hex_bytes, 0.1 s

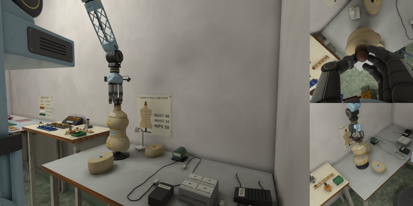R -256 48 1053, -1 100 0, 31 0 -95, 23, tips 0 -19 172, 30 24 177, 0 27 178, -30 15 175. Camera 415, 0 6 100, 100 0 0

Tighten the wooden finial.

8007F37FF804809837F4D800800800800800800800800800800800800
